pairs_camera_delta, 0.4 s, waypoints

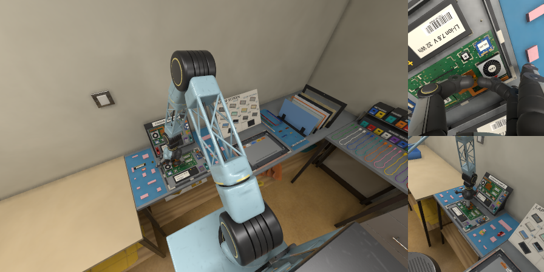R -212 192 1077, -11 68 72, -99 -12 -4, 5, tips 0 -17 158, 30 106 172, 0 12 160, -30 95 177. Base. Camera 935, 0 -69 -72

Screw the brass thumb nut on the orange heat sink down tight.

position x=+1 y=+0 z=+0 rotation rx=+0.0 ry=-2.1 rz=-2.3 grip=-2 thumb thumb_x=+0 thumb_y=-1 thumb_z=+0 index index_x=+0 index_y=+1 index_z=+0 middle middle_x=+0 middle_y=+1 middle_z=+0 ring ring_x=+0 ring_y=+1 ring_z=-1 | base forward=+0 left=+0 turn_left=+0.0
